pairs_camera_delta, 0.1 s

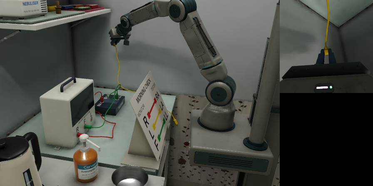R -153 -297 1532, -43 36 83, -85 15 -50, 13. Base. Camera 645, 2 -93 -38

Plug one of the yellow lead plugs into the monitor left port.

position x=-12 y=-37 z=-9 rotation rx=+3.1 ry=-4.1 rz=-0.2 grip=-13 | base forward=+0 left=+0 turn_left=+0.0
